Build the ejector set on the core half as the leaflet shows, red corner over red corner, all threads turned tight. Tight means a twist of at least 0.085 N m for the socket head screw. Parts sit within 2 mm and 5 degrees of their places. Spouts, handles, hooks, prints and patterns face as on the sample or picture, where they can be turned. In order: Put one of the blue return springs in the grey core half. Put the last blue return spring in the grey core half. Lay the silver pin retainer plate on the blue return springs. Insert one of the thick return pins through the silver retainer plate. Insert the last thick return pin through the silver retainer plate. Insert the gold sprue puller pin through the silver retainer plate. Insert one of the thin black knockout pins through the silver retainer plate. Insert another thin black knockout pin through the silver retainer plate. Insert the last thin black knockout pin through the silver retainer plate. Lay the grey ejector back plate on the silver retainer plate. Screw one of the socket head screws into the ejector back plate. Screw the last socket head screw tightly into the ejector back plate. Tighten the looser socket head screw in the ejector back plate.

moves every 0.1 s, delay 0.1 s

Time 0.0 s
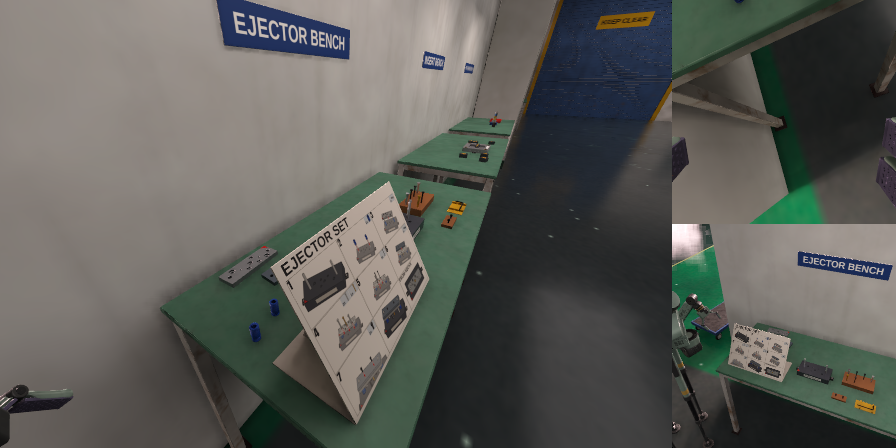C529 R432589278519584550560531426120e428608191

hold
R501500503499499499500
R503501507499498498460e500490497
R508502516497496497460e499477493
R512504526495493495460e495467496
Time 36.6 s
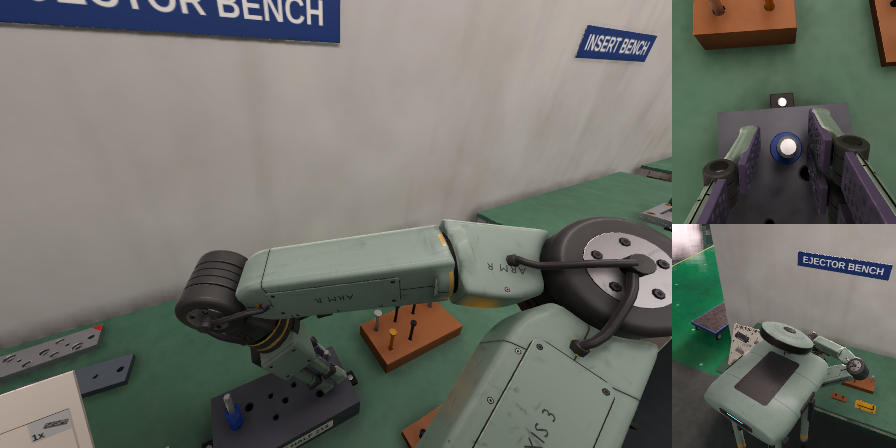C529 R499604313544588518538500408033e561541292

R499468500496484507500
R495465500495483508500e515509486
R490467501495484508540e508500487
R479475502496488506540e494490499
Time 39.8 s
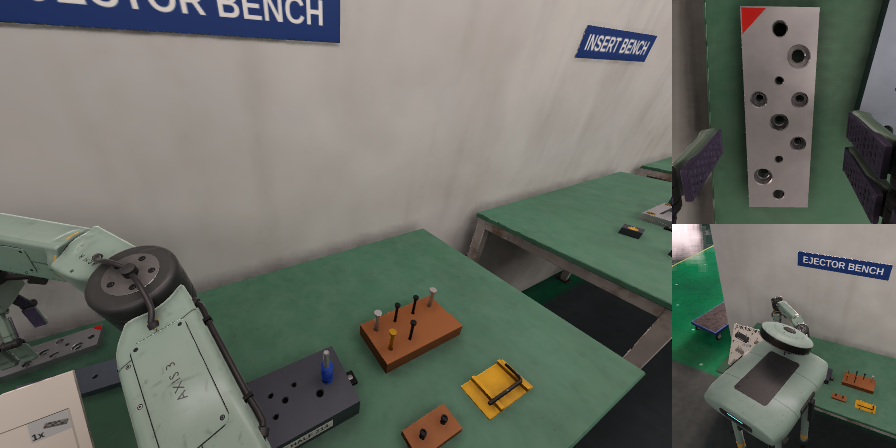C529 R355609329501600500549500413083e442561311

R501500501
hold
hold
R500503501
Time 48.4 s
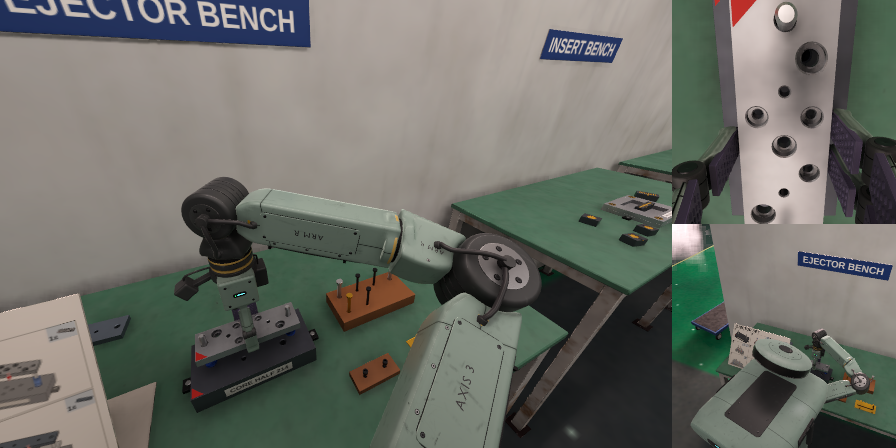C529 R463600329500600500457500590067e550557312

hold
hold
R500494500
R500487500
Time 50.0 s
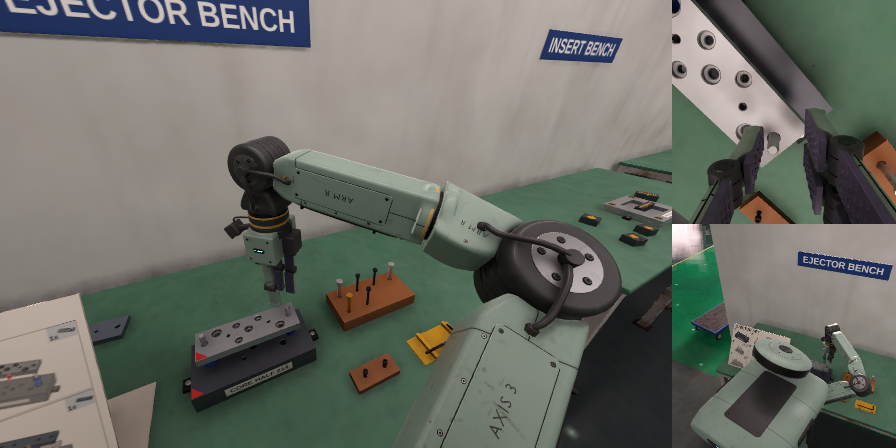C529 R477588341500600500534500594028e556546301

R522504518500534500500e508507496
R522505519500534500500e507502493
R522506519501534500500
R522506518501533499500e506502495
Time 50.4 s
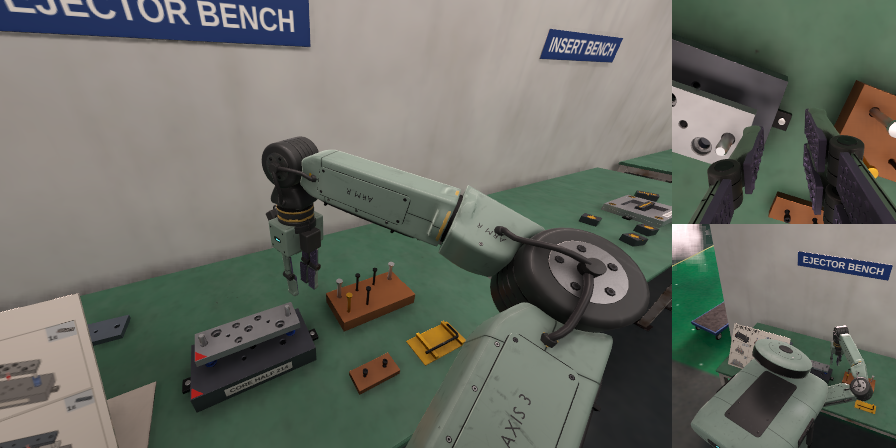C529 R487590349499600499575501567028e559547298

R522507518500534499500e506509500
R522508520500535500500e505507499
R522508519500535500500
R522507518500534500500
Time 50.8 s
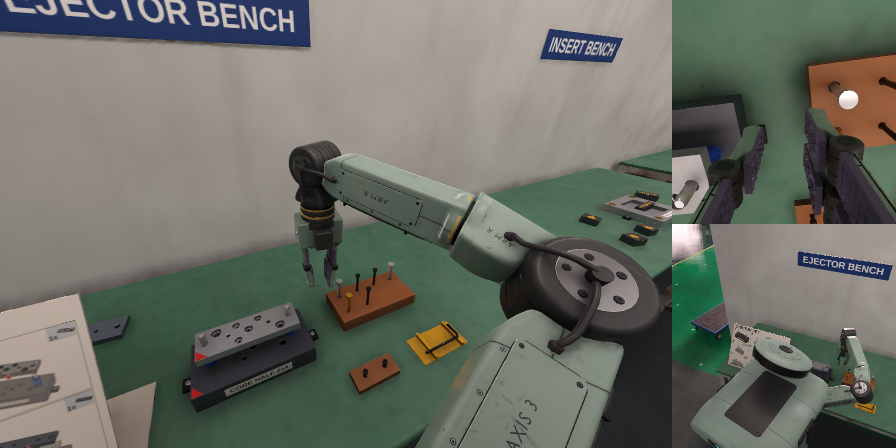C529 R497594357500600500598501518028e562548296

R520506517501531500500
R518506515501527499500e503503499
R512504511500519499500e503510504
R507502507500512500500e503511504
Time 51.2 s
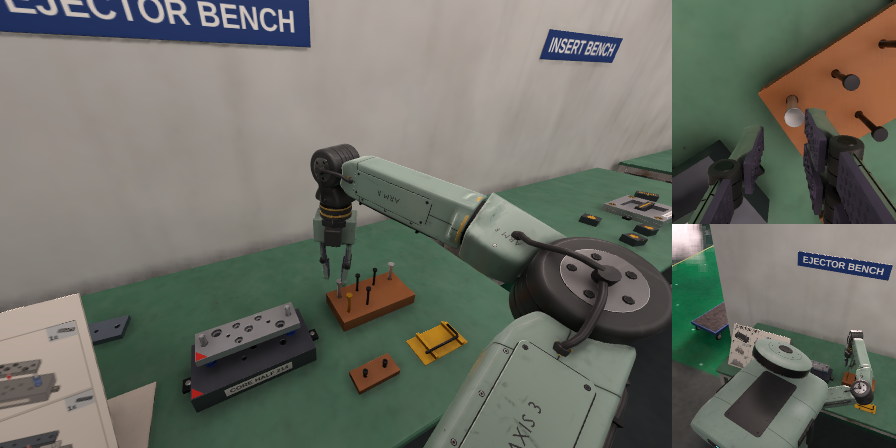C529 R504596363500600500598500480028e563549296

R503501503
hold
R500500500500500500500
hold
R500501500
R500503500
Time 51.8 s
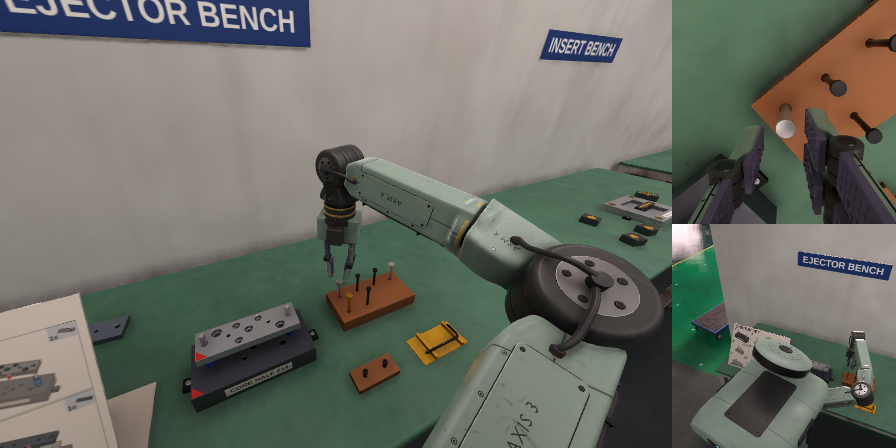C529 R505596364500600500597500475028e563551296

R500506500
R500511500
R500513500500500500481
R500511500
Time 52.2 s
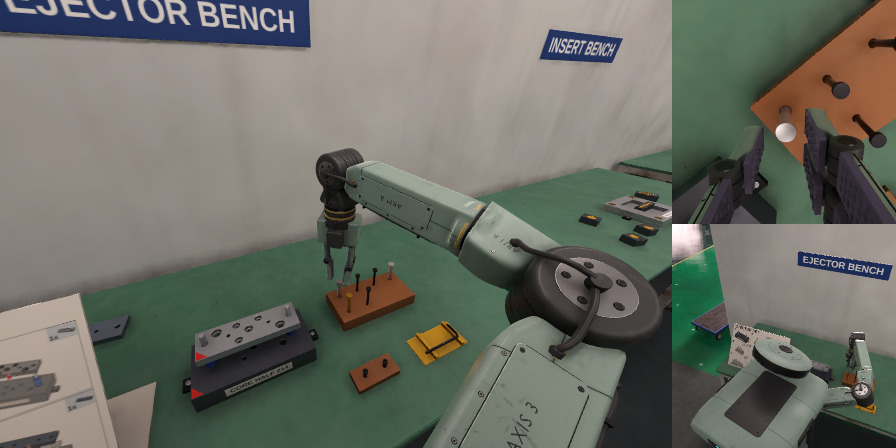C529 R505599364500600500597500475028e563552297

R501506500
hold
R500501500
hold
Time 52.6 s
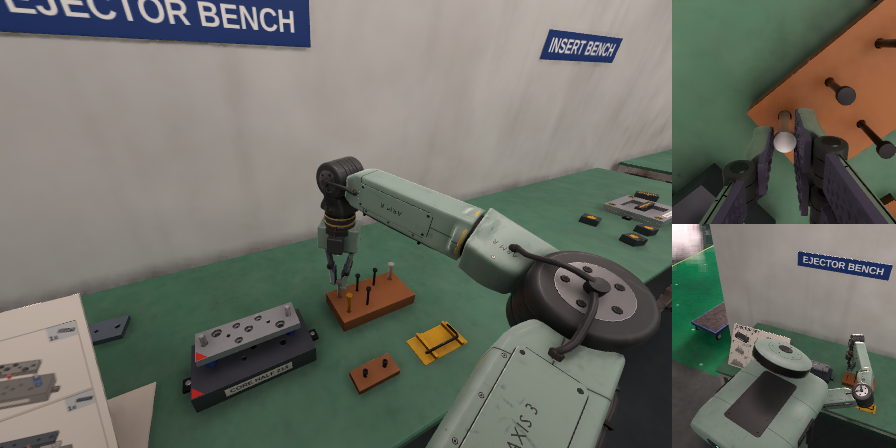C529 R505602364500600500597500475014e564553297

hold
R500494500
R500487500
R500474500
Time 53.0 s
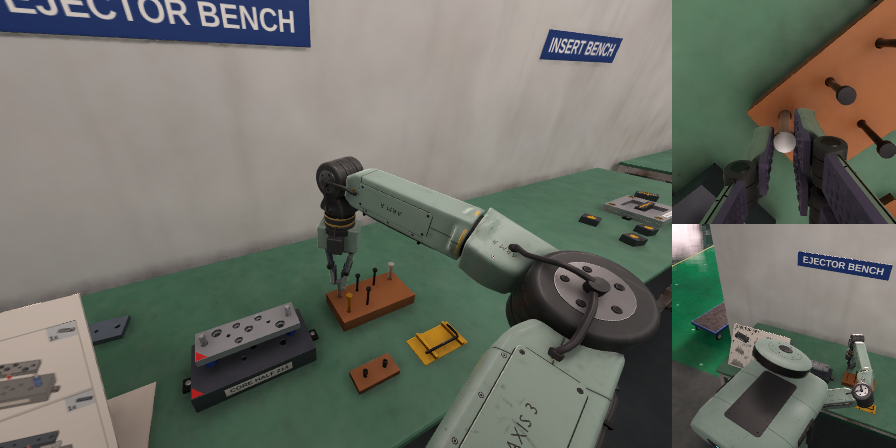C529 R505601364500600500597500475014e564553297

R499464500
R496456496500501500500
R492455491500504499500
R484462482500507499500
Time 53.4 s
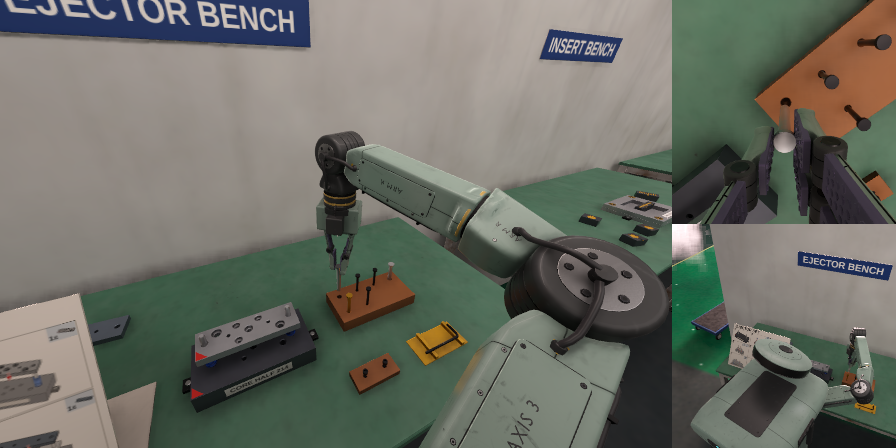C529 R504585363499600500597501474014e560544295

R476469474500510500500e493487497
R469478466500513500500e496494500
R465486462499515500500e496494500
R463493459499516500500e495497503
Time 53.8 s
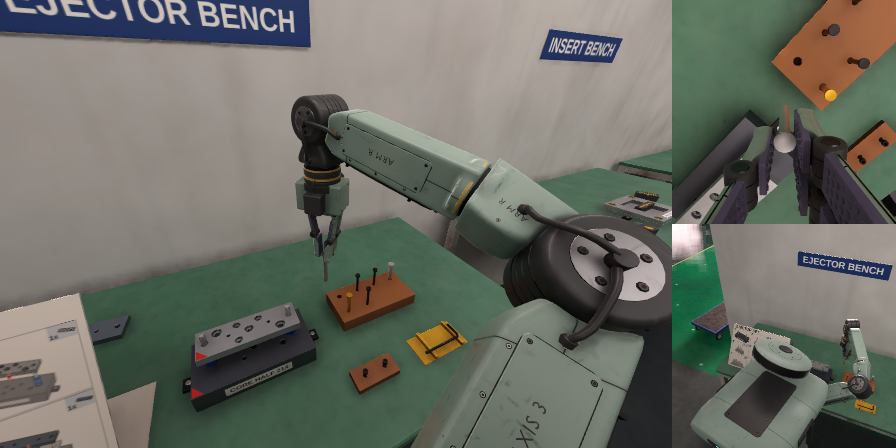C529 R495574354500600501592500462014e558540294

R463497458499515500500e494497504
R466500461499514501500e494502509
R470501467499512501500e493500508
R478501476499508501500e494499505
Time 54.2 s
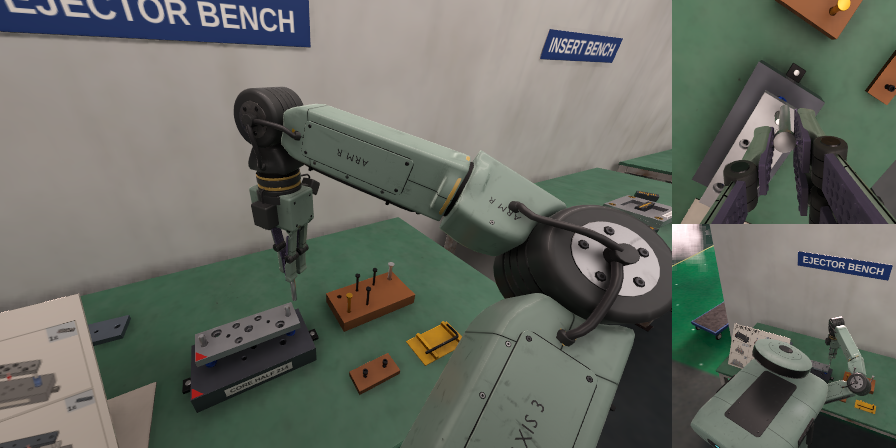C529 R479573336501600501581500442013e555539297

R486501485499505500500
R493500492
hold
hold
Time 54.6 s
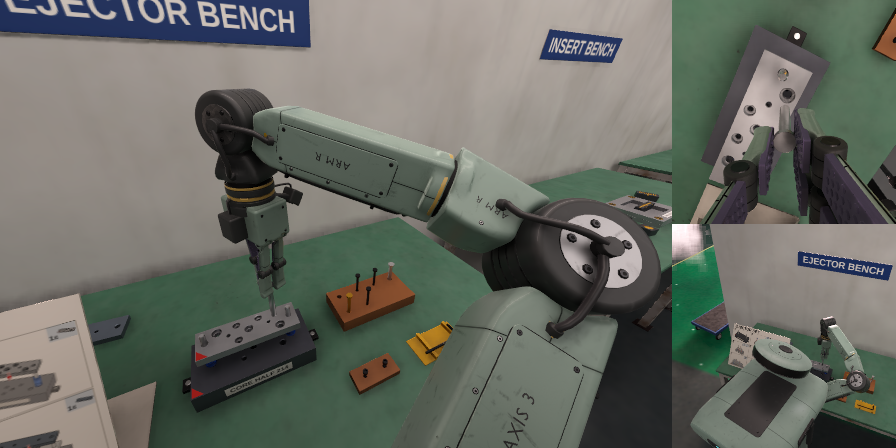C529 R474573330501600500577499437013e554537297

hold
hold
R502505501
R504509502
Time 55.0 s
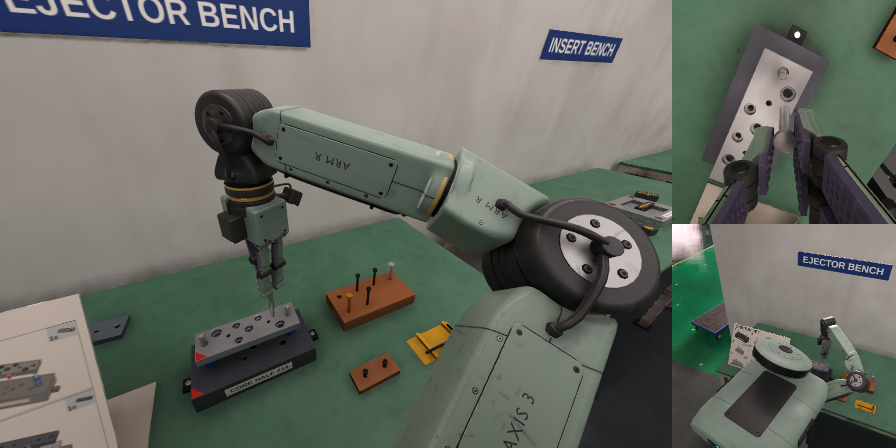C529 R474573330500600500577499437013e554538297

R505514503
R504515503
R503516501
R501516500
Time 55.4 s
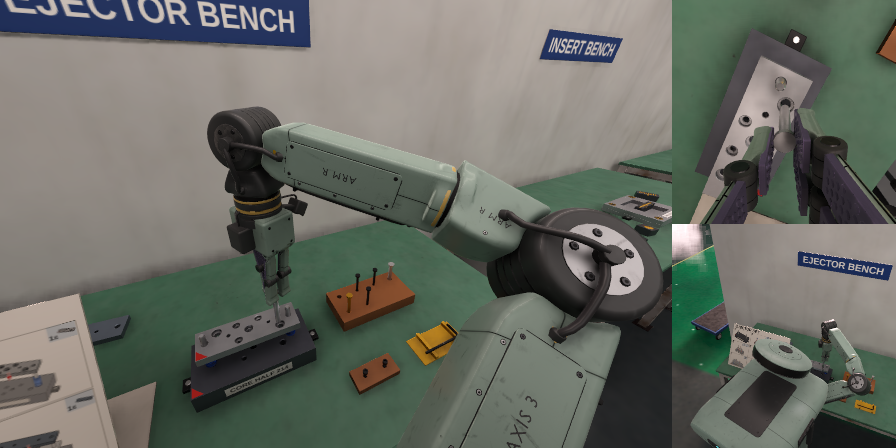C529 R476579331500600499577499437013e556541297

R500518500
R500521500
R501523500
R501523500
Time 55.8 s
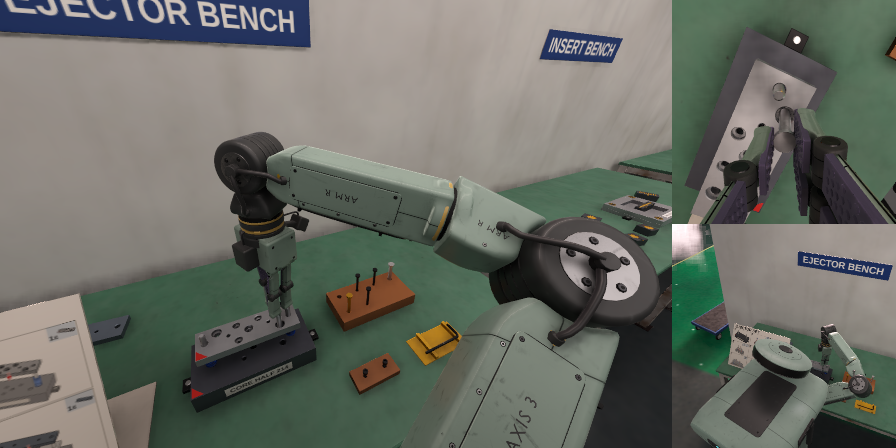C529 R476587331500600499577499437014e557543297

R501521500
R500517500
R500512500e503508503
R500508500501500500510
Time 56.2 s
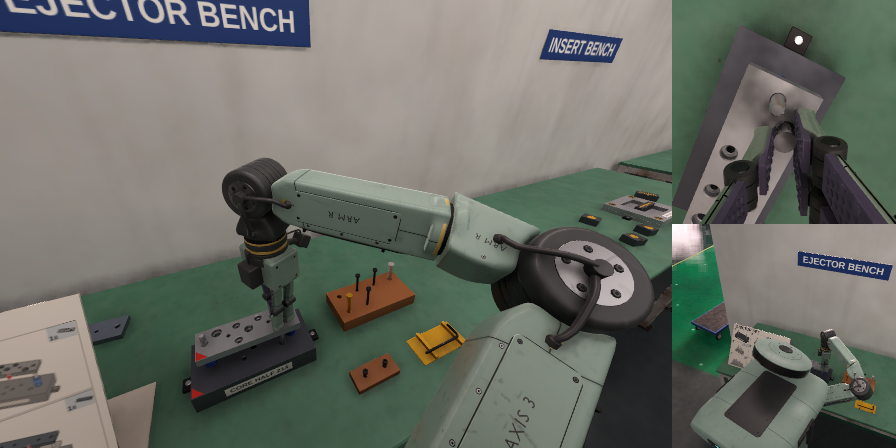C529 R476595331500600499577499437013e559546298

R500504500500500500507
hold
hold
hold
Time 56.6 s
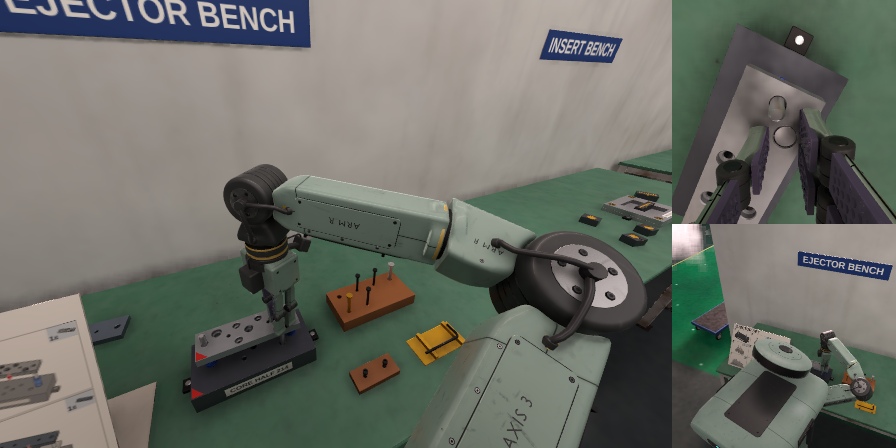C529 R476596331500600500577499437021e559548299

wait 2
R500494500
R500487500
R501482500
R503481502
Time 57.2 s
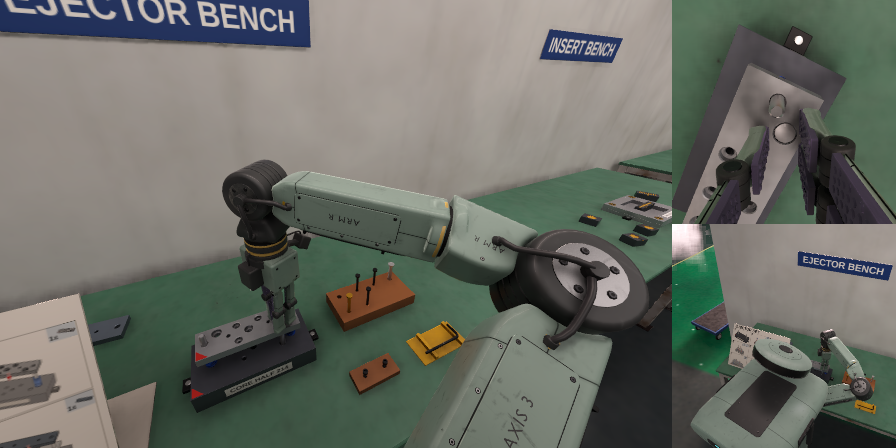C529 R476594331500600499577499437021e559547298

R510486507500499500500
R517492514500497500507
R528498523500495500500
R537501530500494500500
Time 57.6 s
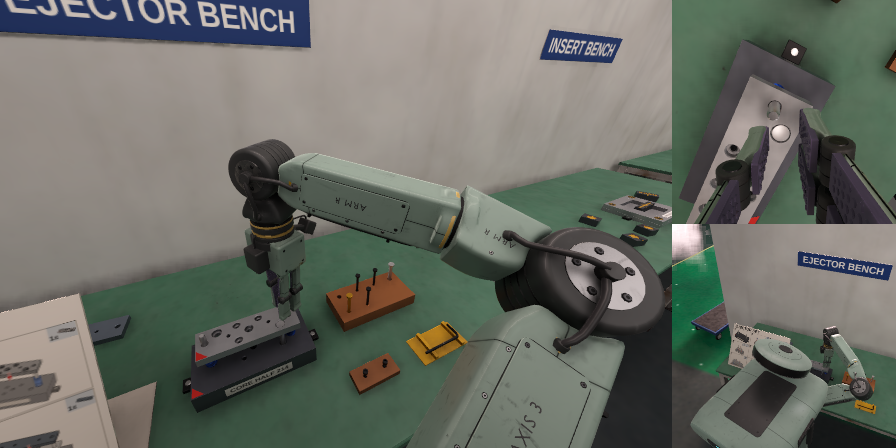C529 R482588335500600500579500439025e561547296

R544502534501493500500
R546502536501493500500
R547502536500493500500
R548503537500493500500e507507495
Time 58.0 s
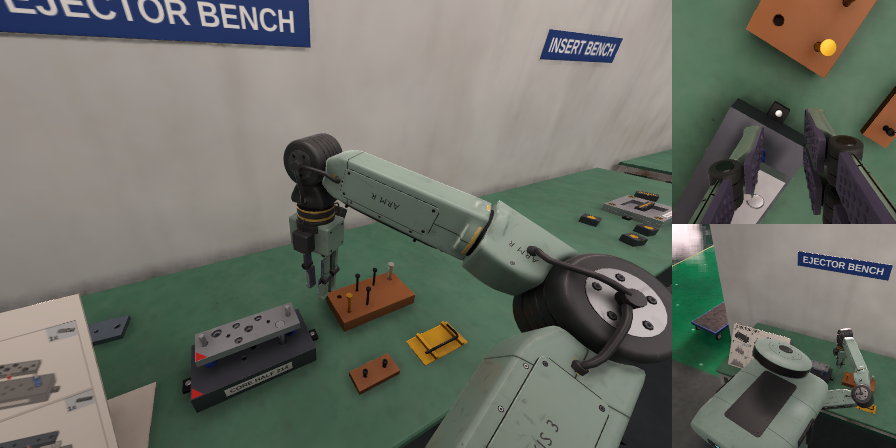C529 R499588349499600500585500447028e567554294

R548504537501492499500e504500494
R547505537501492499500e502501497
R546507536501493499500
R546510536501493500500
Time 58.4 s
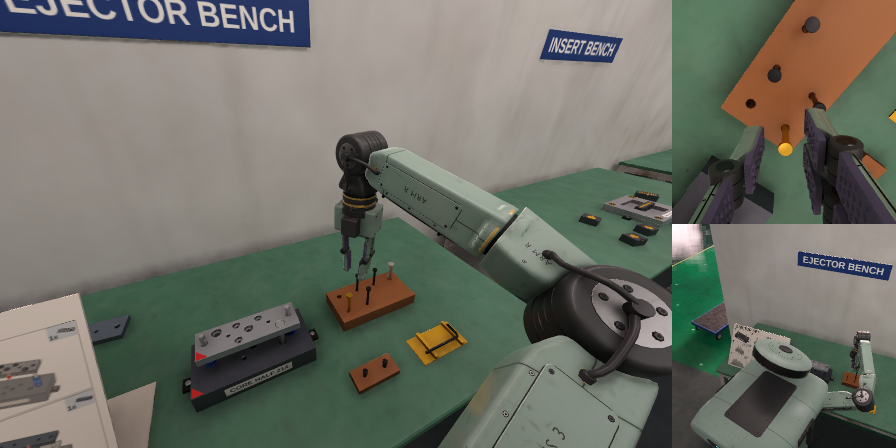C529 R516590362499600499589500455028e568554293

R542512533501493500500
R538513530501494499500
R529510524501495499500
R519507516501497499500
